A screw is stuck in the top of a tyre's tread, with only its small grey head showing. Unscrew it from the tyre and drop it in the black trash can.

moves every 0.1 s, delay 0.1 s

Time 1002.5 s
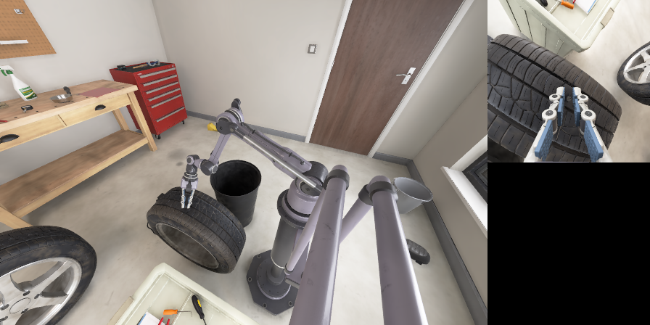C539 R424673376476586455405470493013

R500502499499513500500
R500502499
R500502500500501500500
R500502500500500500500
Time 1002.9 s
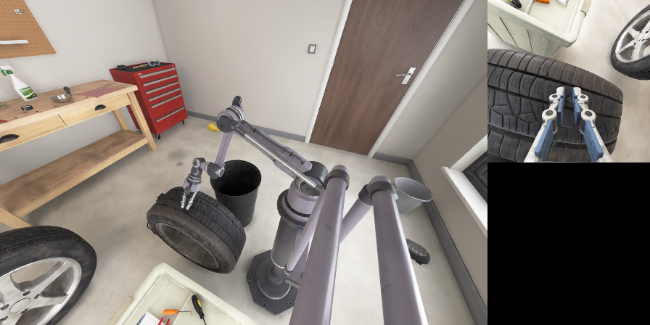C539 R425673375466585460406469514013

hold
hold
R498500501500503500496
R496501502499506500500
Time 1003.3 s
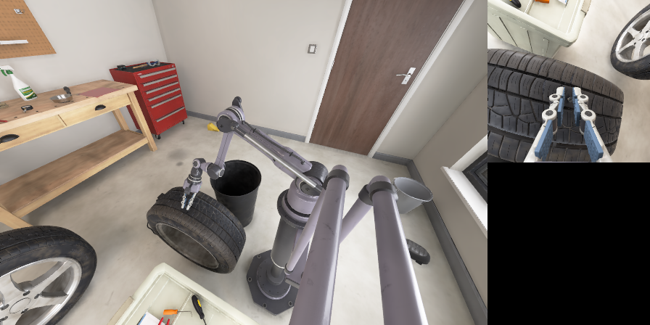C539 R425674375465585460406469515013

R498501501
R501501499500502500500
hold
hold
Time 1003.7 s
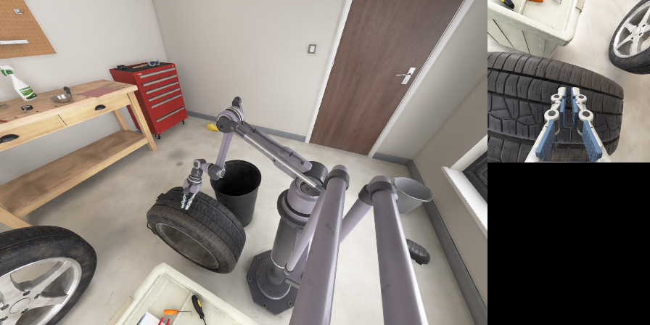C539 R424674375463584461407469521008

hold
R499500501
R498500502
R499500500
R501500498
